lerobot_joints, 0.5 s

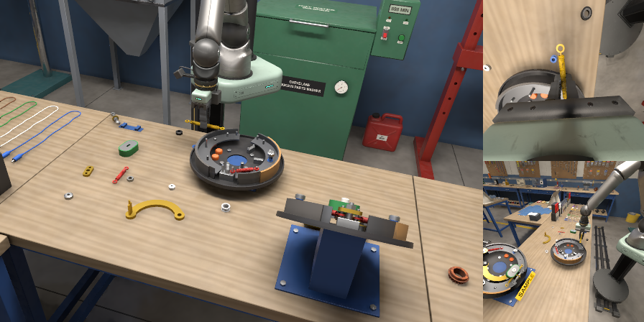R joints 50 24 5 121 -4 35 99, 338 -308 897, 0 0 -100, -62 78 0, 10. Torso joints 511. Base. Camera 1275 -892 1507, -65 51 -56, 58 81 7
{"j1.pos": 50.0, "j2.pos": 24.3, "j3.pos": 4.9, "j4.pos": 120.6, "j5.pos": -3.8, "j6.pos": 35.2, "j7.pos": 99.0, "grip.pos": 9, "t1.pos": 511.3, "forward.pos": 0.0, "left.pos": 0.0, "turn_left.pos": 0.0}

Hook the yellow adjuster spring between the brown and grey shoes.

{"j1.pos": 37.3, "j2.pos": 26.7, "j3.pos": 7.0, "j4.pos": 116.6, "j5.pos": -5.2, "j6.pos": 37.0, "j7.pos": 114.6, "grip.pos": 0, "t1.pos": 511.4, "forward.pos": 0.1, "left.pos": 0.1, "turn_left.pos": 0.0}
